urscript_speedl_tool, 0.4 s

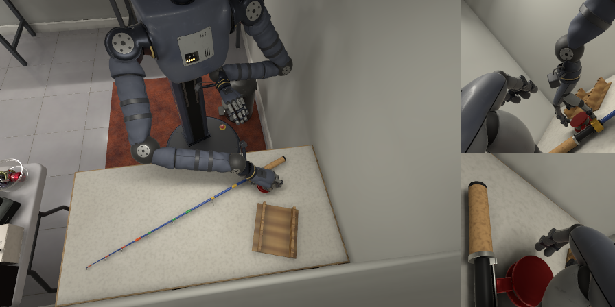R 161 995 356, 13 99 -9, 99 -13 -7, 85, tips 16 -3 124, 23 96 125, 6 97 126, -10 41 65, -22 39 59. L 33 872 590, 35 67 -66, -23 74 63, 96, tips 15 12 123, 21 -106 124, 4 -106 125, -13 -107 122, -28 -104 102. Base. Camera 1032, 1 90 44, 100 -2 0

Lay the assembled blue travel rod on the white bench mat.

speedl(in_tool([0.000, -0.001, -0.048, 0.00, 0.00, 0.00]), a=5) # right
rq_move(30) # right
set_thumb([0.000, 0.000, 0.000]) # right
set_index([0.000, 0.000, 0.000]) # right
set_middle([0.000, 0.000, 0.000]) # right
set_ring([0.000, 0.000, 0.000]) # right
set_little([0.000, 0.000, 0.000]) # right
speedl(in_tool([0.000, 0.000, 0.000, 0.00, 0.00, 0.00]), a=5) # left
rq_move(1) # left
set_thumb([0.000, 0.000, 0.000]) # left
set_index([0.000, 0.000, 0.000]) # left
set_middle([0.000, 0.000, 0.000]) # left
set_ring([0.000, 0.000, 0.000]) # left
set_little([0.000, 0.000, 0.000]) # left
set_base([0.000, 0.000, 0.000])
